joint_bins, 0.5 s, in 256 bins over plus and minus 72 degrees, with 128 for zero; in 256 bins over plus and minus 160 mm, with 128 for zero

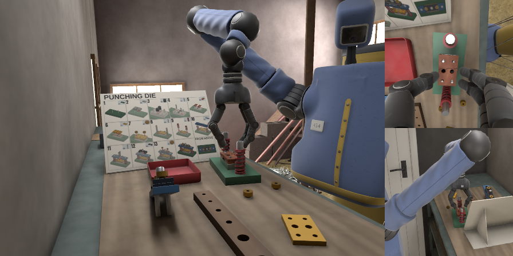R joints 137 26 -110 125 -66 35 28, 555 -33 113, 0 0 -100, -95 31 0, 43, tips 0 -34 177, 15 32 178, -15 32 178. Torso joints 456. Camera 1019 638 281, -43 -89 -15, -90 44 -3

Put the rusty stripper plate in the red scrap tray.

125 128 127 129 129 124 129 74 128 128 128 128 128 128 128 128 128 128
